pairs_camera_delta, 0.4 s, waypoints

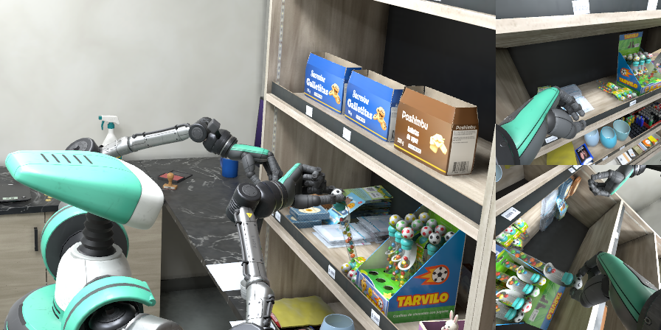R 180 60 1583, 100 6 7, -4 -36 93, 8, tips 15 31 124, 15 63 125, 7 45 63, -10 43 55, -22 42 51. L 51 57 1895, 33 93 -19, -94 31 -13, 5, tips 15 -37 125, 21 -57 125, 4 -57 125, -13 -57 122, -28 -60 109. Base. Camera 745, 5 -95 -30

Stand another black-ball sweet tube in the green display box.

R: position x=+30 y=+37 z=-113 rotation rx=+0.2 ry=+1.5 rz=+0.8 grip=-8 thumb thumb_x=+1 thumb_y=+12 thumb_z=-3 index index_x=+2 index_y=-12 index_z=-3 middle middle_x=+0 middle_y=+0 middle_z=+0 ring ring_x=-1 ring_y=+0 ring_z=+0 little little_x=+0 little_y=+0 little_z=+0 | L: position x=+0 y=+0 z=+0 grip=+1 thumb thumb_x=+0 thumb_y=+0 thumb_z=+0 index index_x=+0 index_y=+0 index_z=+0 middle middle_x=+0 middle_y=+0 middle_z=+0 ring ring_x=+0 ring_y=+0 ring_z=+0 little little_x=+0 little_y=+0 little_z=+0 | base forward=+0 left=+0 turn_left=+0.0
